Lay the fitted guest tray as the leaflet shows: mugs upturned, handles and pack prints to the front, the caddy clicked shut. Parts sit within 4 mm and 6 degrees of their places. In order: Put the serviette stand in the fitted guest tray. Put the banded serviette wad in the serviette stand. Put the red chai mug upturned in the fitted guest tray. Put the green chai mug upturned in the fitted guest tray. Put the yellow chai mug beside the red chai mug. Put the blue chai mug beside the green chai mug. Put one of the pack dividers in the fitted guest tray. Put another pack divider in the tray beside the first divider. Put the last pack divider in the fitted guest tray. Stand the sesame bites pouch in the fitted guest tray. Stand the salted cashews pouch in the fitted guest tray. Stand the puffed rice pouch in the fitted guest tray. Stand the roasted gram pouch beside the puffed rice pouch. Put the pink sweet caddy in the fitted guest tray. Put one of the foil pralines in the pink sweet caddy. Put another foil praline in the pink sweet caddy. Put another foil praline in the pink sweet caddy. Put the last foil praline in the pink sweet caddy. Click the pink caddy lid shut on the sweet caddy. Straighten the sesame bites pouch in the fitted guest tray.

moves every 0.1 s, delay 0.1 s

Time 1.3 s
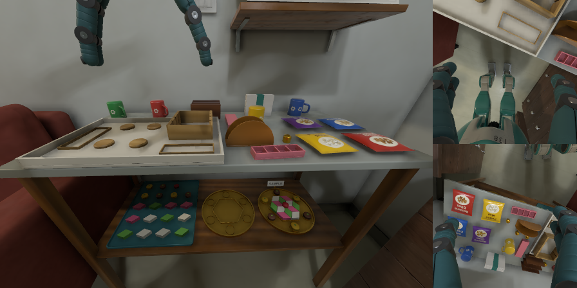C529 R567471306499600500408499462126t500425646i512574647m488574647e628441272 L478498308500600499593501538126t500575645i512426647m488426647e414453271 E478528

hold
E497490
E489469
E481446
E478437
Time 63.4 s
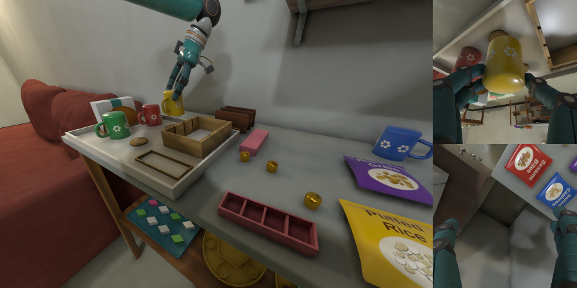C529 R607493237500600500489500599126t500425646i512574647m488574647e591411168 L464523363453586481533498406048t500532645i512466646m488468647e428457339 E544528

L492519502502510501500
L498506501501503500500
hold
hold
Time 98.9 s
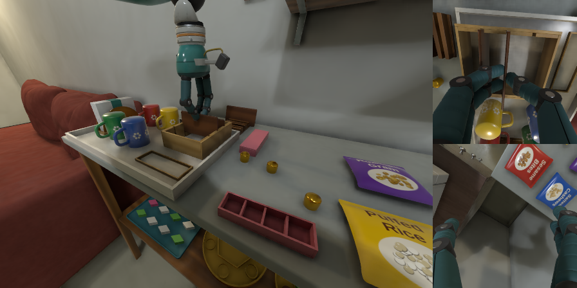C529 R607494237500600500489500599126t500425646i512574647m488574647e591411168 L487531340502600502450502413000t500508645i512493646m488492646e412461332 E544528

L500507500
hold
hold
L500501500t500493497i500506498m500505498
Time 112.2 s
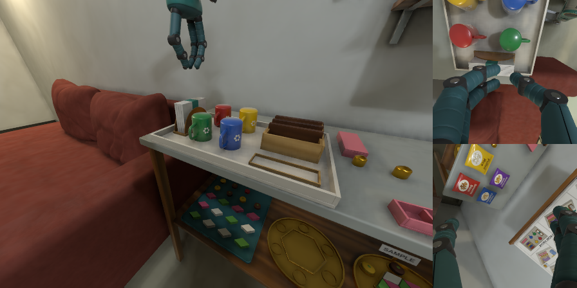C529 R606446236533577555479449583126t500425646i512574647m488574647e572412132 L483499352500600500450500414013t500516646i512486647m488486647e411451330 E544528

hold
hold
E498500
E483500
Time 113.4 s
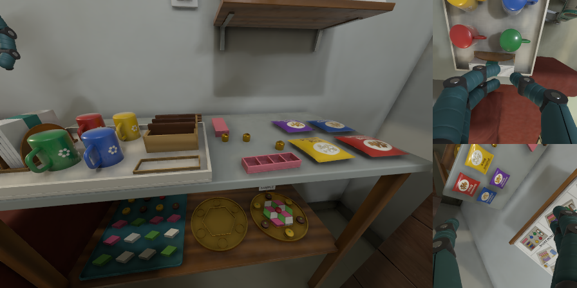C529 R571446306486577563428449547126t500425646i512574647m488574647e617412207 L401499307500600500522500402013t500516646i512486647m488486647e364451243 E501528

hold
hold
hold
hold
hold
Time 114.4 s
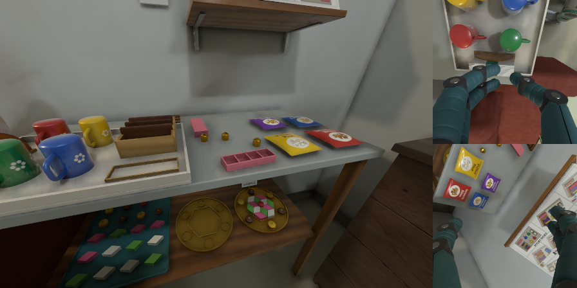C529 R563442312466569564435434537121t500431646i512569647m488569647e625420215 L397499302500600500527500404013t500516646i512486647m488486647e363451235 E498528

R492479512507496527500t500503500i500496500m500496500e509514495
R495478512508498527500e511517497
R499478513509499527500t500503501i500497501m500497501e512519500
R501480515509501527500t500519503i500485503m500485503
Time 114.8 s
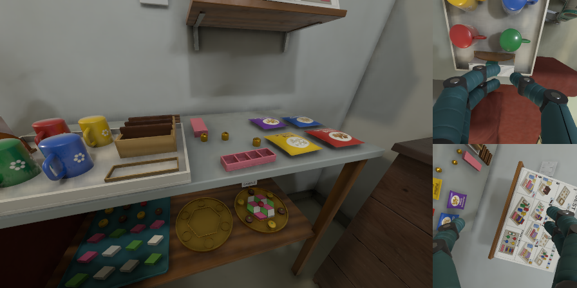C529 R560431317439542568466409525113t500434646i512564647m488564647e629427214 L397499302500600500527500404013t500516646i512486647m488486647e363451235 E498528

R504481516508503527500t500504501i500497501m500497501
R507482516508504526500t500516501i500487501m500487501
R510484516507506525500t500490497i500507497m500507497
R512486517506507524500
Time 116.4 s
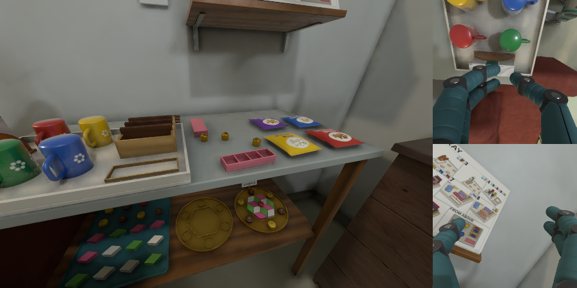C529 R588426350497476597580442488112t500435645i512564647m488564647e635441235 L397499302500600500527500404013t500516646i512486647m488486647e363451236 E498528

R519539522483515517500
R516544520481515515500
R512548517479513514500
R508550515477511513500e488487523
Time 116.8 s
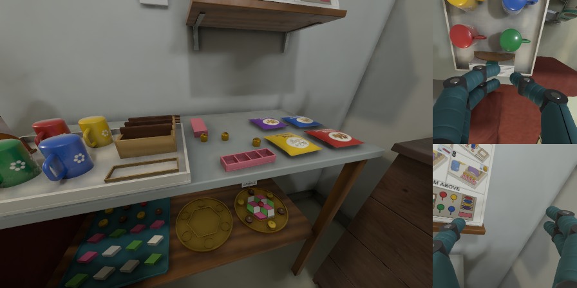C529 R596444359521504598589459482112t500435645i512564647m488564647e630436245 L397499302500600500527500404013t500516646i512486647m488486647e363451236 E498528

R505551512477508512500e487487521
R502551510476507511500
R499553507475505510500
R496553504474503509500
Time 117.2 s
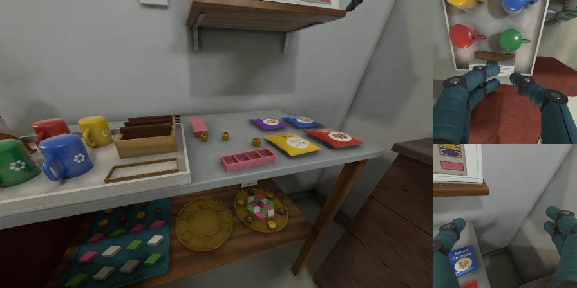C529 R598468364529541587594469484112t500435645i512564647m488564647e625432255 L397499302500600500527500404013t500516646i512486647m488486647e363451236 E498528

R493553501474501508500e484494523
R490552499474499507500
R488552496473498507500
R487553494473497507500
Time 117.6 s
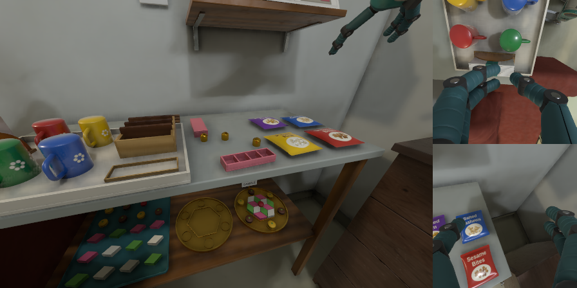C529 R595491364523574564597475494112t500435645i512564647m488564647e618431266 L397499302500600500527500404013t500516646i512486647m488486647e363451236 E498528

R486552492473495507500
R485550490474493506500e481512528
R484550488475492506500e480517529
R484549486476491506500e482523527
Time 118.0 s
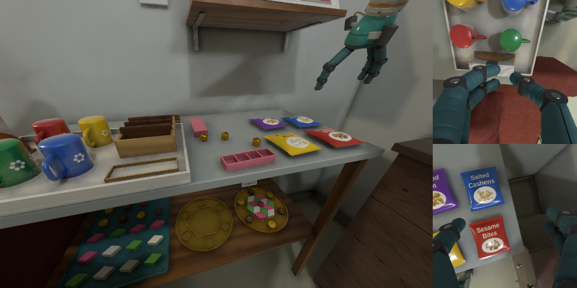C529 R588514359511594531598485510112t500435645i512564647m488564647e609437278 L397499302500600500527500404013t500516646i512486647m488486647e363451235 E498528

R486546486478491505500e483526525
R488537489482492504500
R493523492490495502500
hold
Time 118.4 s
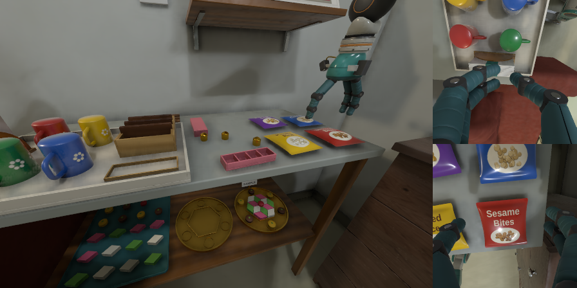C529 R582532354502600503597497525112t500435645i512564647m488564647e603446287 L397498302500600500527500404013t500516646i512486647m488486647e363450236 E498528

R500500499500500500500
R501500500
hold
R500502501
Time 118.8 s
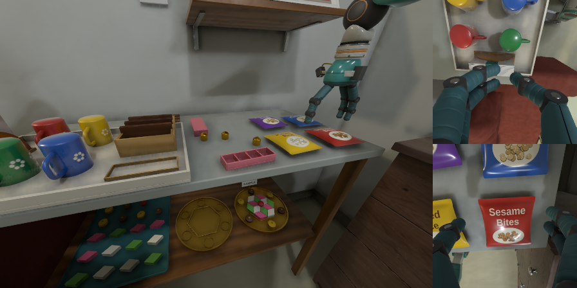C529 R582532353502600502597497525112t500435645i512564647m488564647e603446287 L397498302500600500527500404013t500516646i512486647m488486647e363450236 E498528

R501512502
R502522503
R502524503499500502500
R502520502499500504500
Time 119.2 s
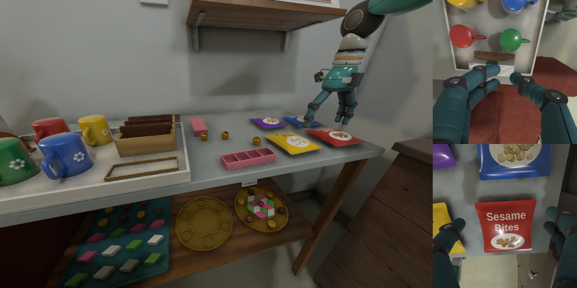C529 R582539354502600502597498525112t500435645i512564647m488564647e602451289 L397498302500600500527500404013t500516646i512486647m488486647e363450236 E498528

R501514500
R500510500500500502500
hold
R500504500
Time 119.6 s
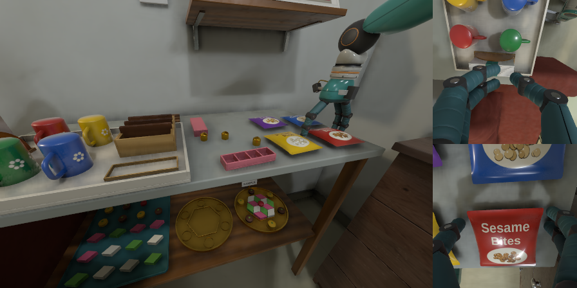C529 R583544355498600501597502525113t500435645i512564647m488565646e602454289 L397498302500600500527500404013t500516646i512486647m488486647e363450236 E498528

Ri500499500m500499500
hold
Rt500506500i500495500m500495500
R500501500500499499500i500494500m500494500
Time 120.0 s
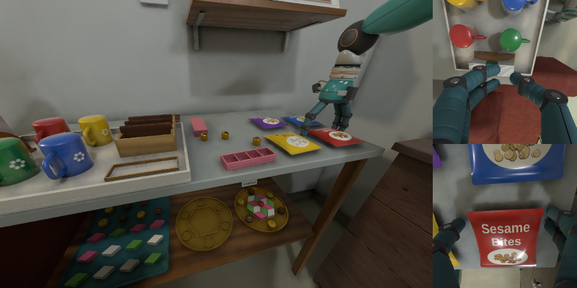C529 R583544355499600501597501525112t500436645i512564646m488565646e602454289 L397498302500600500527500404013t500516646i512486647m488486647e363451236 E498528

R499498500501499497500t500504500i500494500m500493500
R499497500501500498500t500502501i500493501m500493501
Rt500501500i500494500m500493500
Rt500502500i500494500m500493500
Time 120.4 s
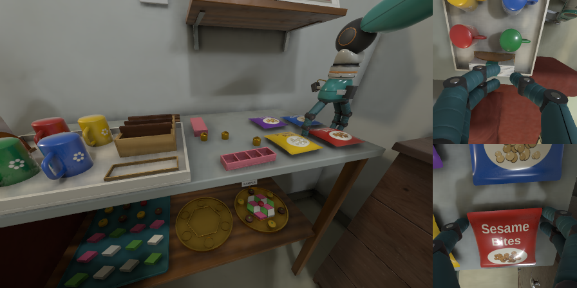C529 R582543355502600502597498525099t500440646i512556647m488556646e602453289 L397498302500600500527500404013t500516646i512486647m488486647e363450236 E498528

Rt500503500i500495500m500494500
Rt500498500i500494500m500500501
Rt500505501i500496501m500495501
Rt500512502i500492501m500491501
Rt500519501i500490501m500487500
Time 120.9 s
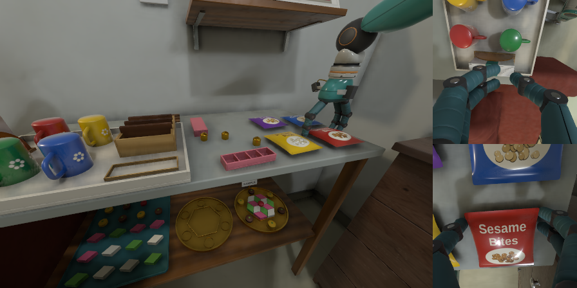C529 R582543355502600502597498525097t500439645i512553646m488553647e602453289 L397498302500600500527500404013t500516646i512486647m488486647e363450236 E498528

Rt500517501i500489500
Rt500517500i500487500m500486500
hold
R500499500
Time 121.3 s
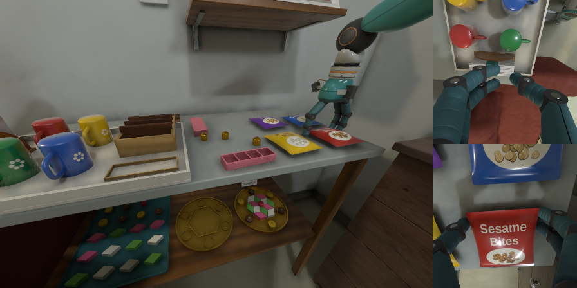C529 R583543355502600502597498525093t500442646i512552646m488552647e602453289 L397498302500600500527500404013t500516646i512486647m488486647e363450236 E498528

R500491500
R500484500e499489499
R500488500e498491500
Re499497500
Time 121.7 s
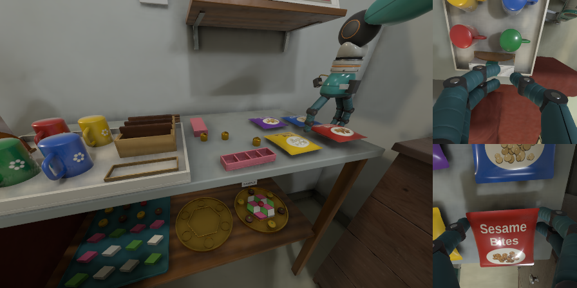C529 R583539355502600503597498525093t500442645i512552646m488552647e602450288 L397499302500600500527500404013t500516646i512486647m488486647e363451236 E498528

hold
hold
R486492503503492504500
R471485506507484509500
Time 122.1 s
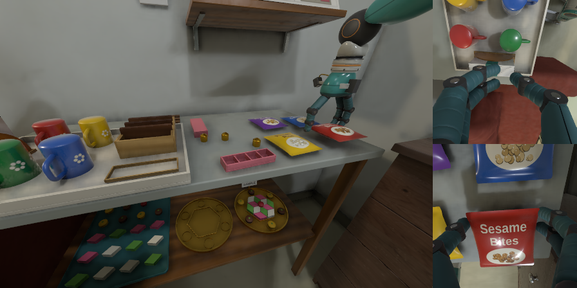C529 R580538355499600504595500530093t500442645i512552646m488552647e602450288 L397499302500600500527500404013t500516646i512486647m488486647e363451235 E498528

R462483507509481512500
R457484506509480514500
R453485505510480514500
R452485503511481514500e503503499
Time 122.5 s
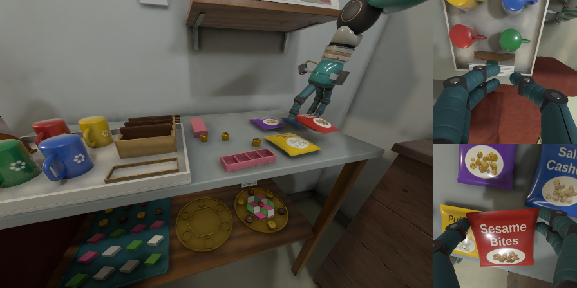C529 R561531358477596515581510557093t500442645i512552646m488552647e605450286 L397499302500600500527500404013t500516646i512486647m488486647e363451235 E498528

R451486501511482515500e503503498
R450487500512483515500
R450487499512485515500
R451487498511487516500
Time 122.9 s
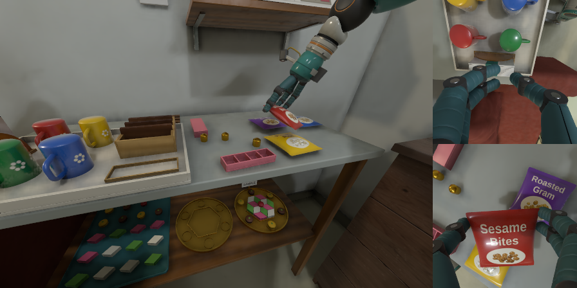C529 R538525359453585522561514578093t500442645i512552646m488552647e606453286 L397499302500600500527500404013t500516646i512486647m488486647e363451236 E498528

R451486496512488516500
R452486496513489516500e499515503
R451485495513491516500
R451485494513492516500
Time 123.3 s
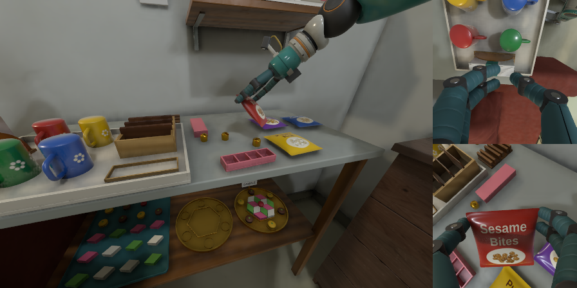C529 R516518357431567526544510589093t500442645i512552646m488552647e605459288 L397499302500600500527500404013t500516646i512486647m488486647e363451236 E498528

R452483494513494517500
R452483494513496517500
R453482494514498517500
R453481494514500518500
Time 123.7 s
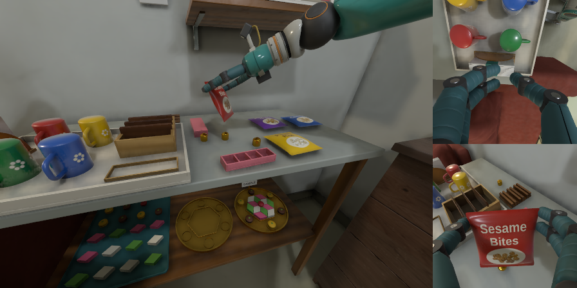C529 R494510355415542532536501593093t500442645i512552646m488552647e602471290 L397499302500600500527500404013t500516646i512486647m488486647e363451236 E498528

R453481494514503518500
R452480495514506518500
R452479495513510519500e469511513
R453479496512514519500e461510515
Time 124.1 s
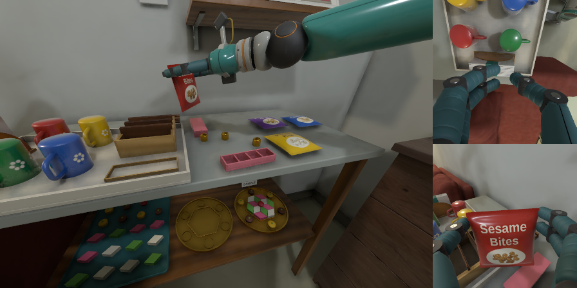C529 R473501352411510545544492589093t500442645i512552646m488552647e591479294 L397499302500600500527500404013t500516646i512486647m488486647e363451236 E498528

R458483498510519516500e455508515
R463487500507522513500
R470493502503525510500
R476499503499527507500
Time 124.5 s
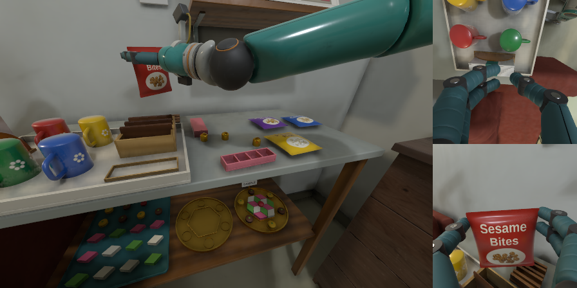C529 R457495353430487570571494570093t500442645i512552646m488552647e570484300 L397499302500600500527500404013t500516646i512486647m488486647e363451236 E498528

R482506503494527503500
R489513503491525500500
R496518502489522497500e463518491
R501518501489518497500e474522489
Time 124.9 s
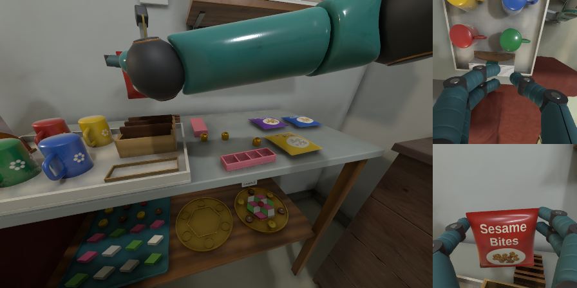C529 R452500354460496592592501540093t500442645i512552646m488552647e550491298 L397499302500600500527500404013t500516646i512486647m488486647e363451236 E498528

R503511501493510498500e486516492
hold
R500499500
hold
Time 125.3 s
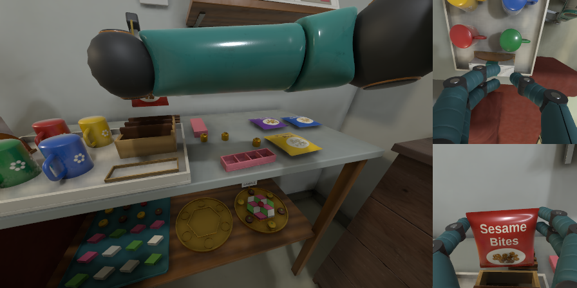C529 R453503354468503595595501532093t500442645i512552646m488552647e546496296 L397499302500600500527500404013t500516646i512486647m488486647e363451235 E498528

R500501500
R499506499e500510496
R499512498501499500500e500519492
R499513498502499500500e501519491
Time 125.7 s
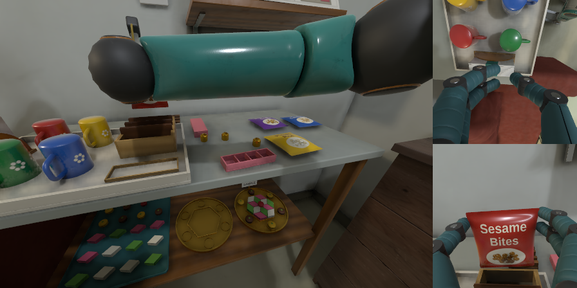C529 R452506353467502595595501533093t500442645i512552646m488552647e546500294 L397499302500600500527500404013t500516646i512486647m488486647e363451236 E498528

R500512499e500515492
R499512499e500513493
R500513499e500513493
R500516500
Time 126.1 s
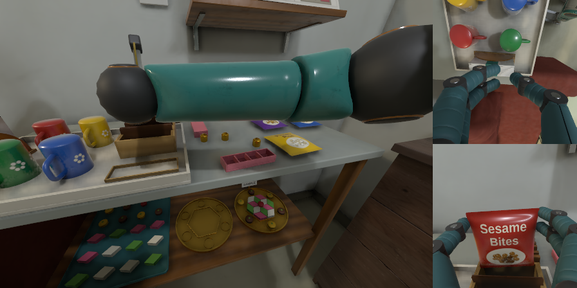C529 R452511353467501594594501533093t500442645i512552646m488552647e546506291 L397499302500600500527500404013t500516646i512486647m488486647e363451236 E498528

R500520500
R500522499
R500521500
R500519500
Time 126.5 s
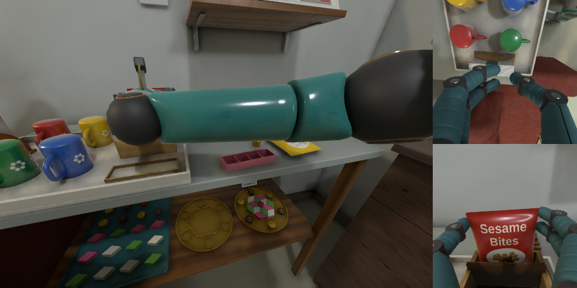C529 R452520353467501594594501533093t500442645i512552646m488552647e545510288 L397499302500600500527500404013t500516646i512486647m488486647e363451235 E498528

R500515500
R500508500
hold
R500501500
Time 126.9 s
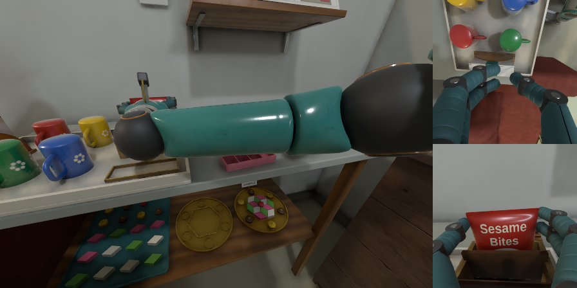C529 R452524353467501594594500533093t500442645i512552646m488552647e545512286 L397499302500600500527500404013t500516646i512486647m488486647e363451236 E498528

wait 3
Rt500508501i500494500m500493500
Rt500501500i500500501m500500501
Rt500499500i500502500m500502500
Rt500498500i500503500m500503500
Rt500497500i500503500m500503500
Rt500495500i500507500m500507500
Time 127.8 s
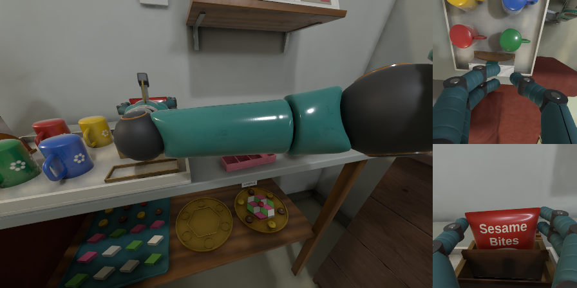C529 R452525353467501594594500533099t500439645i512555647m488555647e545512286 L397499302500600500527500404013t500516646i512486647m488486647e363451236 E498528

Rt500496500
Rt500499500
Rt500502501
Rt500502500
R501493497t500502500e503495504
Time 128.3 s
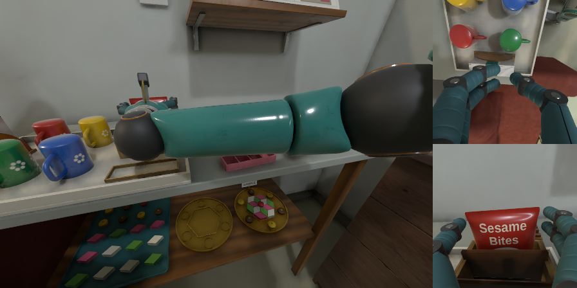C529 R452525353467501594594501533107t500437646i512560647m488561647e545512286 L397499302500600500527500404013t500516646i512486647m488486647e363451235 E498528

R503480491t500501500e507492507
R504469488e509491508
R505464489e508489508
R503467492e505489507
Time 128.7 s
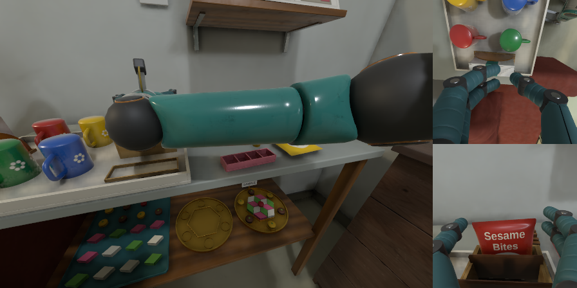C529 R453515349467501594594501533106t500438646i512561647m488561647e548508290 L397499302500600500527500404013t500516646i512486647m488486647e363451235 E498528

R501475497e502494504
R500485500e500501500
hold
hold
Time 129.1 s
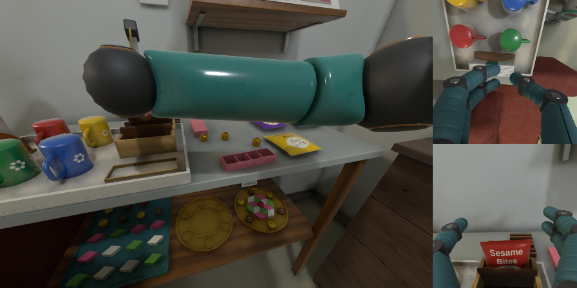C529 R454506348467501594594501533106t500438646i512561647m488561647e549507290 L397499302500600500527500404013t500516646i512486647m488486647e363451236 E498528

hold
hold
B499499506
B498498518
B496497531
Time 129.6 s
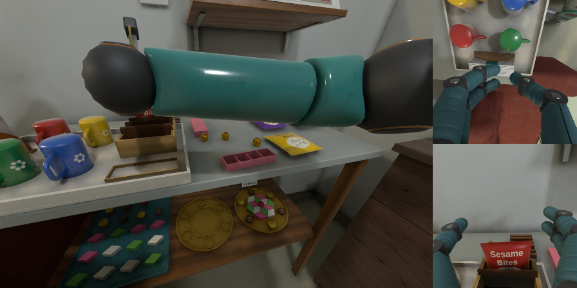C529 R454506348467501594594501533106t500438646i512561647m488561647e548507291 L397499302500600500527500404013t500516646i512486647m488486647e363451234 E498528

B494496542
B493495552
B492495561
B491494568
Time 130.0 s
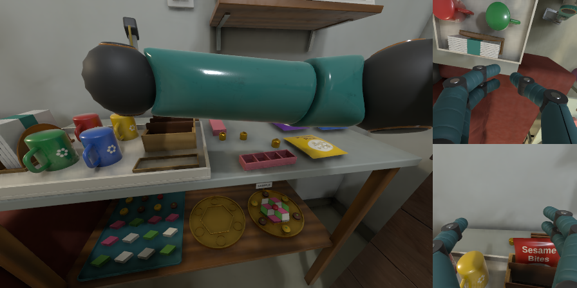C529 R454506348467501594594501533106t500438646i512561647m488561647e547507291 L397499302500600500527500404013t500516646i512486647m488486647e362451232 E498528

B491493573
B491493575
B490493576
B490493574
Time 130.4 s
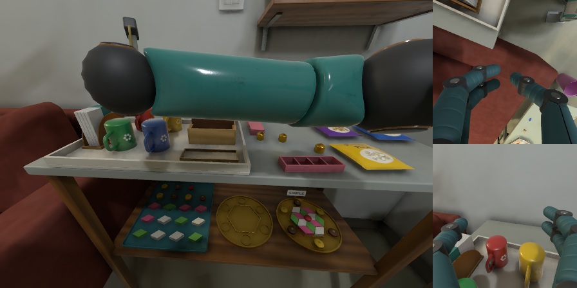C529 R454506348467501594594501533106t500438646i512561647m488561647e546507291 L397499302500600500527500404013t500516646i512486647m488486647e362451231 E498528

B491493570
B492493565
B492494558
B493496549
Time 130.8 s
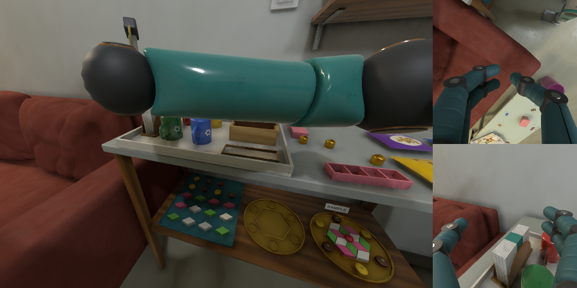C529 R454506348467501594594501533106t500438646i512561647m488561647e547507291 L397499302500600500527500404013t500516646i512486647m488486647e363451232 E498528

B495497538
B497498526
B498499514
hold
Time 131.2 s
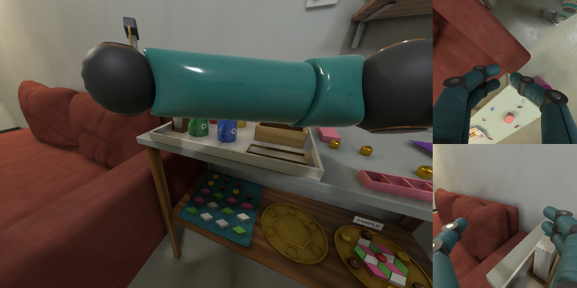C529 R454506348467501594594501533106t500438646i512561647m488561647e548507290 L397499302500600500527500404013t500516646i512486647m488486647e363451235 E498528

hold
hold
hold
hold
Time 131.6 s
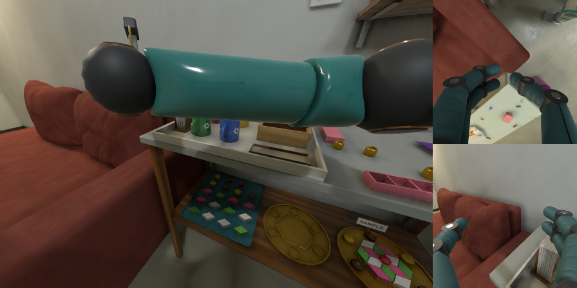C529 R454506348467501594594501533106t500438646i512561647m488561647e549507290 L397499302500600500527500404013t500516646i512486647m488486647e363451235 E498528

hold
E491500
E468500
E435500
E404500
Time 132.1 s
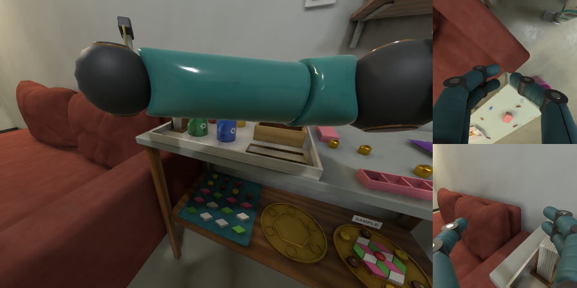C529 R445506344460501592592501540106t500438646i512561647m488561647e544507294 L392499294500600500534500406013t500516646i512486647m488486647e363451226 E494528

E388500
E390500
E412500
E446500
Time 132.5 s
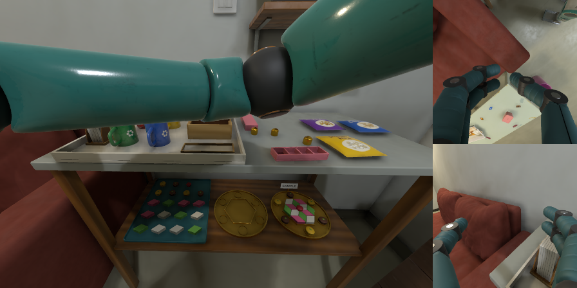C529 R398506308424501565565501576106t500438646i512561647m488561647e509507306 L372499240500600500572500431013t500516646i512486647m488486647e377451165 E468528

hold
hold
hold
hold
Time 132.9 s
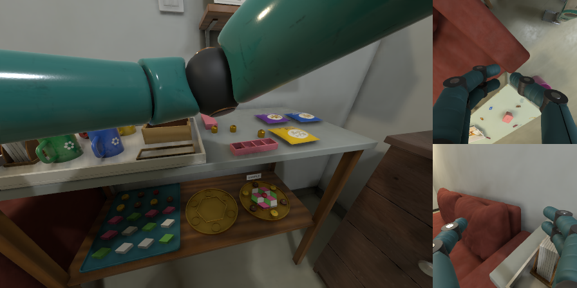C529 R388506294416501554554501584106t500438646i512561647m488561647e498507307 L372499223500600500581500441013t500516646i512486647m488486647e386451149 E460528

hold
hold
Rt500497500i500503500m500503500
hold
Ri500503500
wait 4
R500499501499500501500
R500497502498499502500
R500494504497498505500
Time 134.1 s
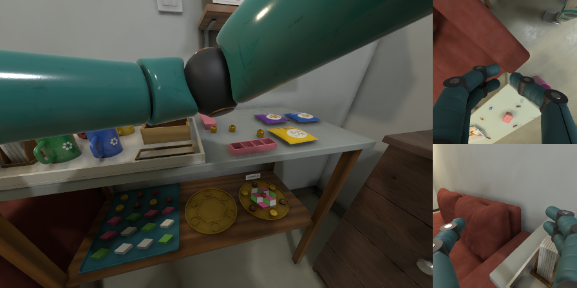C529 R388505294416501554554502584112t500435645i512564647m488564647e499507307 L372499222500600500581500441013t500516646i512486647m488486647e386451149 E460528

R500490506496497507500
R500487508494495509500e511507505
R501484511493494512500e515509506
R504481513492493514500e517509507
